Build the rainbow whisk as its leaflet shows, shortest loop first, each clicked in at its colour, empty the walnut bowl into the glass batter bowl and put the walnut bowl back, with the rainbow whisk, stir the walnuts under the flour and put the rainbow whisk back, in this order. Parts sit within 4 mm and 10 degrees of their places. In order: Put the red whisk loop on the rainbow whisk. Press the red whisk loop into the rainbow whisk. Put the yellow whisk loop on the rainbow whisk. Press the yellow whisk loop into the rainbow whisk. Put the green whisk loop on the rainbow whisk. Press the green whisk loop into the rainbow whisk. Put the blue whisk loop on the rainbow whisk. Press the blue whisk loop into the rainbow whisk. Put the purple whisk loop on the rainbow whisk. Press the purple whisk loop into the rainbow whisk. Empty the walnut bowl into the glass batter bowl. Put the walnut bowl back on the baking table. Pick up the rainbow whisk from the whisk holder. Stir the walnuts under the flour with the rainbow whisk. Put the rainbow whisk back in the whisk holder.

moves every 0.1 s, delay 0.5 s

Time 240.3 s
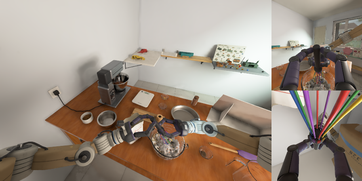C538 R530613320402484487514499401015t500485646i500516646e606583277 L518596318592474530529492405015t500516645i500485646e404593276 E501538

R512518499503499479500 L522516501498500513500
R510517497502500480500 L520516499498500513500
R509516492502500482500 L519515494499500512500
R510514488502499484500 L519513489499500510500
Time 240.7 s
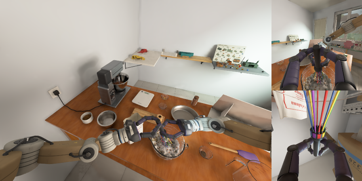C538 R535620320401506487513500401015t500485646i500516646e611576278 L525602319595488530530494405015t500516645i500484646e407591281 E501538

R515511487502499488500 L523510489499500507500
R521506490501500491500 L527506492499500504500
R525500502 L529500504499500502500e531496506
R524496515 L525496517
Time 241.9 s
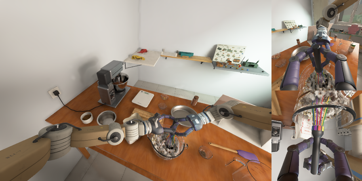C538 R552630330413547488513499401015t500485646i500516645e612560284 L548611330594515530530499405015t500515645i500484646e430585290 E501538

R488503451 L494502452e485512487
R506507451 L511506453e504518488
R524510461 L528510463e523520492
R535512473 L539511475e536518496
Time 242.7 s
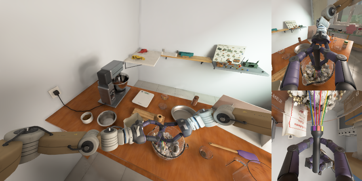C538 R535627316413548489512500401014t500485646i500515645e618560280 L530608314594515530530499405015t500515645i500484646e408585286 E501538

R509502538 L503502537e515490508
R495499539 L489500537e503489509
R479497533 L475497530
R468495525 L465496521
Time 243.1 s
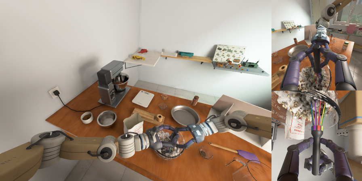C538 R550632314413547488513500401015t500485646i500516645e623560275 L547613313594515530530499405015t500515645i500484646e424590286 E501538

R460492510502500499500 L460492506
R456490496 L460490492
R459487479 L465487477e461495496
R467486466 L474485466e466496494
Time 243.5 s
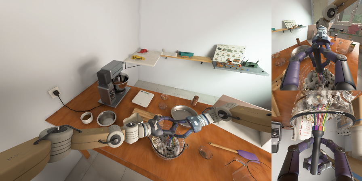C538 R552633328413547487513498401015t500486646i500517645e612562284 L548614329594515530531498405015t500515645i500484646e431587289 E501538

R483485457 L490484458e480500493
R499485453 L506485454t500471483i500543473e495506493
R519488458 L524488460e516510497
R534492469 L538492472e532511501
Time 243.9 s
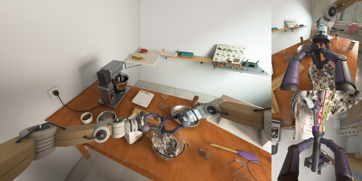C538 R538631331414549488513499401014t500486646i500517645e606562288 L532612330594516530531498405015t500515645i500483647e417585289 E501538

R543498488 L545497490e543507505
R543502506 L544502508
R535506524 L534506526
R524508533 L522508535
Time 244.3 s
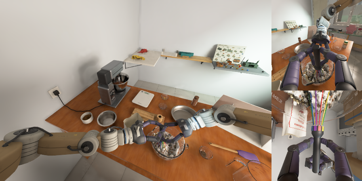C538 R535626315414549489512500401014t500485646i500516645e618561279 L530607314594515530531499405015t500515645i500484646e408585286 E501538

R511505524 L508505524
L500501509
hold
hold
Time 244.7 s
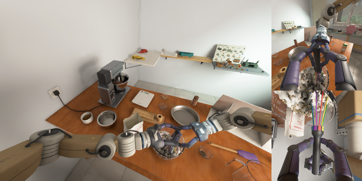C538 R551626313413548489513500401015t500485646i500516645e625557272 L548607313594515530530499405015t500515645i500484646e423589287 E501538

hold
hold
L498499500
R500498500
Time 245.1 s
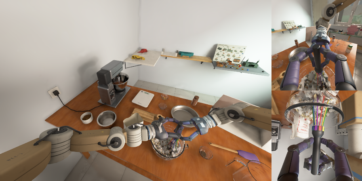C538 R556628321413547488513499401015t500485646i500517645e620558278 L552609321594515530530498405015t500515645i500484646e431587288 E501538

R500498499
hold
hold
hold
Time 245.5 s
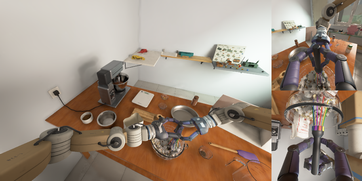C538 R556628321413548488513499401015t500485646i500516645e619558279 L552609321594515530531498405015t500515645i500484646e432587288 E501538

hold
hold
hold
hold
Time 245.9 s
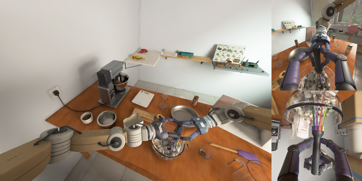C538 R556628321413548488513499401015t500485646i500517645e619558279 L552609321594515530531498405015t500515645i500484646e432587288 E501538

hold
hold
hold
hold
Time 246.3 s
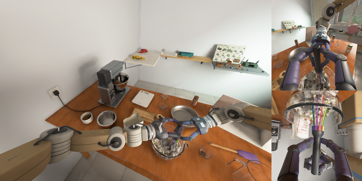C538 R556628321413548488513499401015t500485646i500517645e619558279 L552609321594515530531498405015t500515645i500484646e432587288 E501538

hold
Ri500458473
hold
Lt500471484i500543472
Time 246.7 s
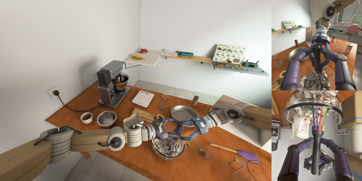C538 R556628321413548488513499401015t500485646i500517645e619558279 L552609321594515530531498405015t500515645i500484646e432587288 E501538

hold
hold
hold
hold
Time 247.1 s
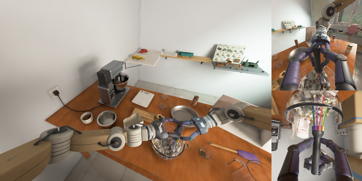C538 R556628321413548488513499401015t500485646i500517645e619558279 L552609321594515530531498405015t500515645i500484646e432587288 E501538

hold
hold
hold
hold
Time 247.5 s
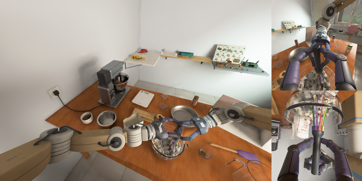C538 R556628321413548488513499401015t500486646i500517645e619558279 L552609321594515530530498405015t500515645i500484646e432587288 E501538

hold
hold
R493504516 L491504515
R485509531 L483509530e497492506
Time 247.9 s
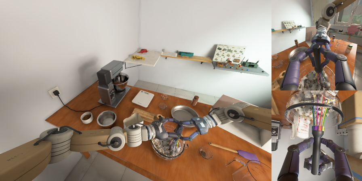C538 R556628321413548488513499401015t500486646i500517645e619558279 L552609321594515530530498405015t500515645i500484646e432587288 E501538

R473509533 L472510532
R464507523 L464507521
R459504507 L461504503
R457501492 L462500489
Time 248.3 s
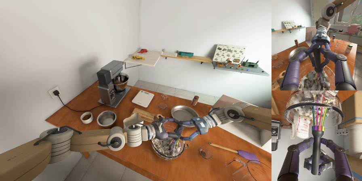C538 R556629322413548488513499401015t500486646i500517645e619558279 L552609321594515530530498405015t500515645i500484646e432587288 E501538

R463499476 L470498475e467501494
R471498466 L480497466e474502492
R485496459 L495495461e486505491
R499494457 L508493460e499508492
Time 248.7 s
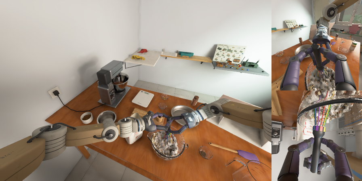C538 R545633333413548487514498401015t500486646i500518645e605563288 L540614333594516530531498405015t500515645i500484646e426585289 E501538

R515492462 L522491466e514509497
R527490469 L533489474e527508501
R536487485 L540487490e537503506
R540486500 L541486505e540497509
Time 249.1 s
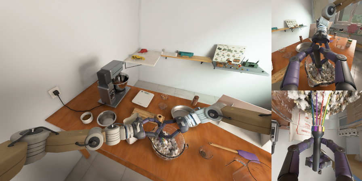C538 R535633324414549489513499401014t500486646i500517645e610564284 L528614322594515530531498405015t500515645i500484646e411586286 E501538

R536486519 L535486523e538490512
R528487534 L526487536e532485514
R509490544 L508490544e518482514
R491494545 L490495545
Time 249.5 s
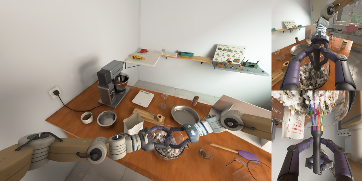C538 R543630312413548489513501401015t500485646i500516645e622562274 L539611310594515530530499405015t500516645i500485646e415590284 E501538

R472499537 L471499536
R460504524 L459504523
R455507504 L456507503
R456510487 L459509486e464503493
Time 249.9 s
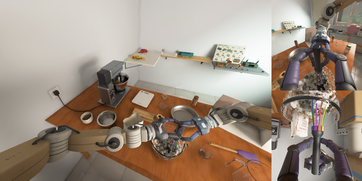C538 R556625322413547488513499401015t500485646i500516645e621557277 L552606321594515530530499405015t500515645i500484646e430587289 E501538

R466511471 L471510470e469506489
R478510462 L484510462e480510487
R495509460 L502508461
R510506466 L517505469
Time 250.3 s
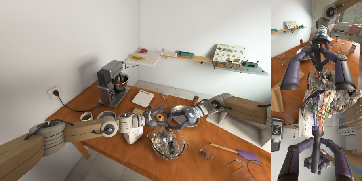C538 R545627335413548487514499401015t500485646i500516645e606559288 L540608334594515530531498405015t500515645i500484646e425583291 E501538

R521503487 L527503491
R526502507 L530501511
R528500519t500531482 L529499523
R528498518 L527498520
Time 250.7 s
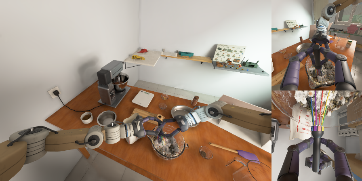C538 R535632324413549488513500401015t500485646i500516645e610564284 L529613323594515530531499405015t500516645i500484646e411586286 E501538

R528495501 L525496501e527497504
R524493481 L520493480e516501500
R511490465 L506490464e498505496
R494488459 L489488460e482506494
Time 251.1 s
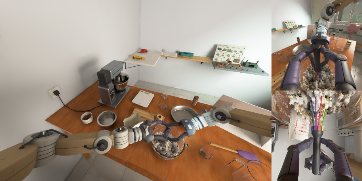C538 R543633323413548488513500401015t500485646i500516645e615565281 L540614322594515530530499405015t500516645i500485646e419589286 E501538

R475486465 L471486468
R461485475 L459485480
R453487494 L454487498
R454489511 L456489515e462484503
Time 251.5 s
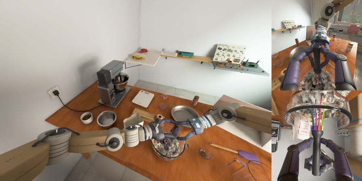C538 R553632321413548488513500401015t500485646i500516645e616562280 L550612320594515529530499405015t500516645i500485646e430588287 E501538

R464494528 L468493531e476480508
R477498540 L482497542e493483511
R497503544 L502502544e514490513
R515507540 L519507540e531496513
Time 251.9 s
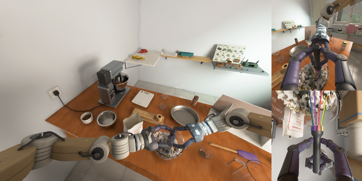C538 R542627311413548489513500401015t500485646i500516645e624561272 L537608310594516530531499405015t500516645i500485646e417590285 E501538

R530509528 L534509527e544501510
R539510513 L541510511e548505505
R541510496 L542510493e543508499
R539509482 L538509479e536510494
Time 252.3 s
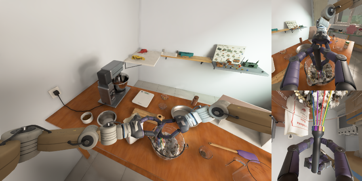C538 R532626324413548487514499401015t500485646i500516645e614563282 L526607324594515530531498405015t500515645i500484646e407584287 E501538

R529507469 L526507468e520512491
R519504463 L514505464e508512490
R510502472 L504502474
R504499486 L499500489
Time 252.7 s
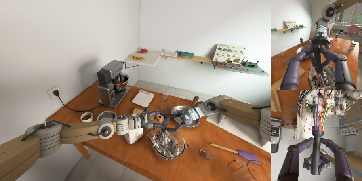C538 R544630333413547487514499401015t500485646i500516645e604562289 L541611333594515529530498405015t500516645i500484646e422584290 E501538

hold
hold
hold
L498499499
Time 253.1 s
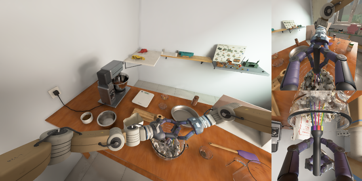C538 R554633323413548489513500401015t500485646i500516646e615562281 L551614321594515529530499405015t500516645i500485646e431588287 E501538

R501499493 L497499497
R494499482 L490499486
R486499470 L482499474
R474498468 L471498472
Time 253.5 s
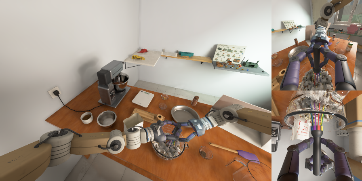C538 R554633322413548488513500401015t500485646i500516646e617562279 L551614320594515530530499405015t500516645i500485646e432589286 E501538

R465497475 L463497480e464501496
R459494491i500460474 L460494497e464492501
R458492506 L461491513e467486504
R463489522 L468488528e476482508
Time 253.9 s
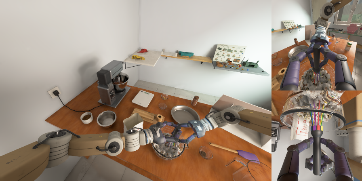C538 R553633318413548489513501401015t500485646i500516645e618562278 L549614316594515529530499405015t500516645i500485646e430590286 E501538

R473487533 L480486536e489481512
R490485540 L498485541e507482516
R506486542 L513485542
R525488535 L530487534
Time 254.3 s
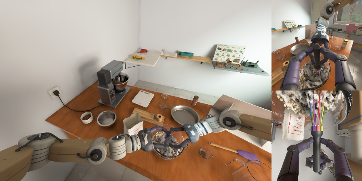C538 R540632314413549489513500401014t500485646i500516645e621564275 L534613312594515530531499405015t500516645i500485646e415591284 E501538

R538491522 L541491520
R544495502 L545496499
R543500483 L542500481e538505499
R533505465 L531505465e524510494
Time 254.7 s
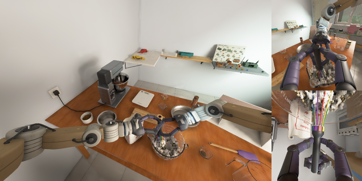C538 R534627328413548487514499401015t500485645i500516645e611564285 L529608328594515530530498405015t500516645i500484646e410583288 E501538

R519509455 L516509455e510515489
R500511452 L497511453e493518486
R483511456 L481511459e480516487
R470510467e508509487 L468511471e471511490
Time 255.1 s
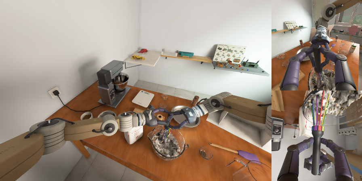C538 R549625334413548488514499401015t500485646i500516645e606559288 L545606333594515529530498405015t500516645i500485646e426582291 E501538

R461508478 L461509483
R459505494 L460505500
R459503507 L463502513
R466500521 L473500526
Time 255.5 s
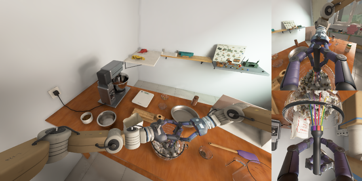C538 R553630319413548489513501401015t500485646i500516645e619560277 L549610317594515530530499405015t500516645i500485646e429587288 E501538

R476499531 L484498534e496486511
R491497536 L500496538
R505495537 L513494537
R520492530 L527491528
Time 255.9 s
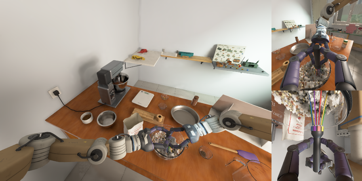C538 R540633314413549488513500401014t500485645i500516645e621564275 L534614312594515530531499405015t500516645i500485646e415590284 E501538

R532489521t500528484i500457474 L536488518
R540486505 L542486502e540494508
R541485490 L541485487e535496504
R535485472 L533486471e523501499
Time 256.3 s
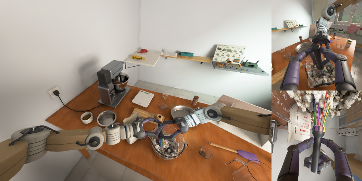C538 R535633327413548487514498401015t500486645i500517645e609565285 L530614327594515530530498405015t500515645i500484646e412585287 E501538

R524487459i500457473 L520487459e510506496
R504490452 L501490454e493509494
R485494452 L483495455e479511492
R468499463 L466500467e467509492
